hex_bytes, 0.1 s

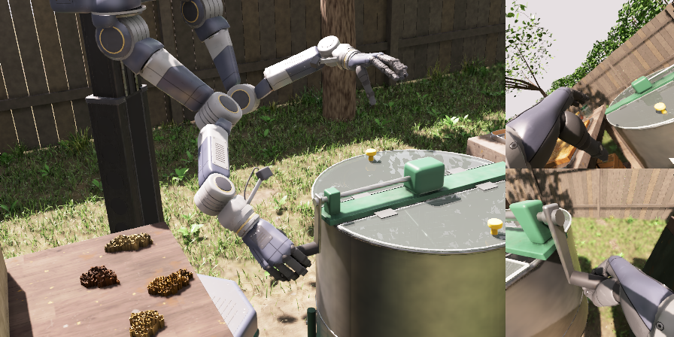R 68 666 1017, 59 77 25, 39 0 -92, 0, tips 13 44 123, 21 49 124, 5 49 124, -12 47 122, -27 49 109. L 325 433 1482, 40 71 -58, -40 71 58, 96, tips 15 12 123, 21 -106 124, 4 -106 125, -13 -107 122, -28 -104 102. Camera 1488, -2 40 92, 100 6 0

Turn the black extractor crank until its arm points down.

7FF805802800800800FF8800800800800800800800800800800800800800800800801804803800800800000800800800800800800800800800800800800800800800
